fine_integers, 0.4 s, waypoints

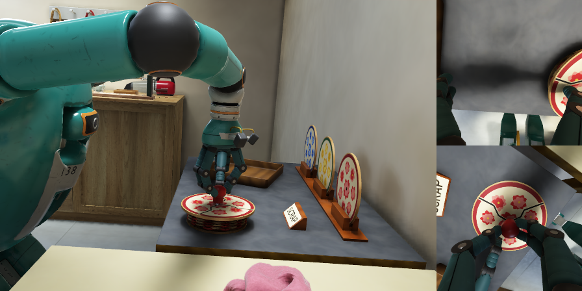R 465 -42 77, 0 1 -100, -84 -54 0, 20, tips 0 -20 144, 12 18 146, -12 18 146. L 463 104 44, -1 6 -100, 1 -100 -6, 126, tips 0 94 132, 12 -94 134, -12 -94 134. Base. Camera 486 -883 338, -3 98 -20, 100 5 6
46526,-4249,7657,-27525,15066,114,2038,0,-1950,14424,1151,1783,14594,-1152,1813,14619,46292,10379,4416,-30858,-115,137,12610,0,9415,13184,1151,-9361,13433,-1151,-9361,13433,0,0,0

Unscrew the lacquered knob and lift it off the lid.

46502,-4228,7936,-29899,9308,83,541,0,968,12895,1152,-567,13541,-1151,-693,13519,46281,10408,4406,-30794,-118,132,12610,0,9257,13307,1151,-9395,13410,-1152,-9395,13410,-23,1,-1
